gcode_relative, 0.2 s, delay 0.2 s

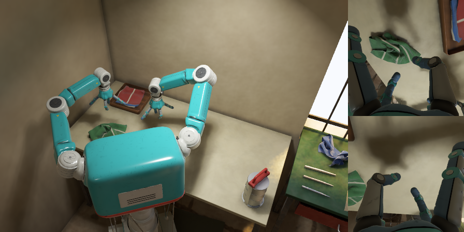R 433 -203 130, 0 -1 -100, -98 -20 1, 34, tips 0 -24 123, 96 0 109, 0 23 123, -96 0 109. L 530 65 184, 0 0 -100, 97 -25 0, 38, tips 0 25 123, 96 0 108, 0 -26 123, -96 0 109. Base. Camera -880 63 1460, 68 -19 -71, -27 -96 0

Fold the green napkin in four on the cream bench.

T1 G91 G1 X9.9 Y18.8 Z0.2 A-0.1 B0.1 C7.6 S33.5
T2 G91 G1 X-14.0 Y15.9 Z-8.3 A-0.1 B-0.1 C4.4 S5.9
T2 M100 (thumb) 0.0 -6.9 -3.6
T2 M100 (index) -2.6 0.0 1.6
T2 M100 (middle) 0.0 9.3 -5.3
T2 M100 (ring) 1.9 0.0 1.3
